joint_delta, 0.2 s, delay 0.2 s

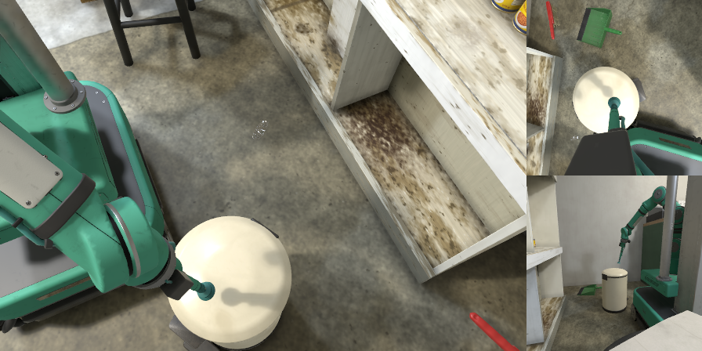R joints -33 -1 31 102 -1 44 -7, 459 297 439, 9 19 -98, 35 -93 -15, 40. Torso joints 64. Camera 613 336 1173, -39 18 -90, 41 91 0

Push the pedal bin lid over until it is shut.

R513523534500533432488500
